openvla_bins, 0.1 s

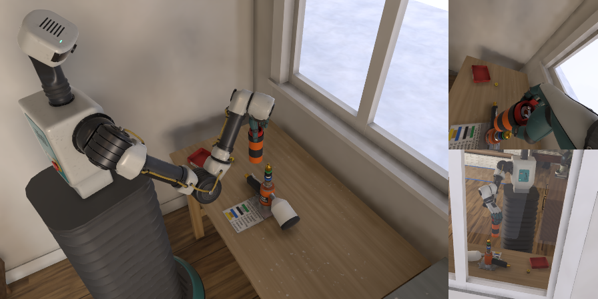R 114 -60 1287, 5 74 67, 2 -67 75, 49, tips 15 15 124, 21 78 125, 3 80 126, -13 72 122, -27 74 109. Base. Camera 1213, -5 -75 -66

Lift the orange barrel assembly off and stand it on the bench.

118 137 140 128 128 128 90 128 128 128 128 128 128 128 128 128 128 128 128 128 128 128 128 128 128
